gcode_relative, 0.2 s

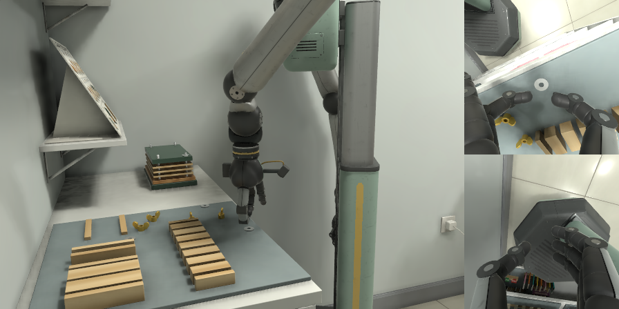R -99 -228 512, 1 0 -100, -71 71 -1, 31, tips 0 -25 145, 23 23 146, 0 24 147, -23 23 146. L 172 480 895, 0 -1 -100, 3 100 -1, 25, tips 0 23 129, 23 -101 131, 0 -20 130, -23 -100 132. Base. Camera 32 1357 1236, 19 -96 -21, -98 -19 -3

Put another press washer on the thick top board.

T1 G91 G1 X0.0 Y0.0 Z0.0 A0.0 B0.0 C0.0 S30.5
T2 G91 G1 X-1.5 Y-1.6 Z-10.2 A0.2 B0.2 C0.0 S25.0
